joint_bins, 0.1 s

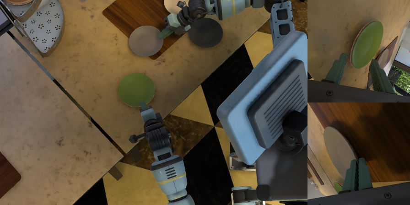R joints -47 83 71 103 -80 34 -108, 518 -538 792, 68 21 -70, -67 -20 -71, 3. L joints 104 3 -70 80 -115 52 -88, 584 -185 828, 27 -73 -63, 25 -58 78, 45. Torso joints 275. Camera 518 232 2097, 2 -33 -94, -100 -1 -2

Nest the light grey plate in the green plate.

132 126 132 129 132 136 125 0 130 130 129 133 128 131 131 104 128
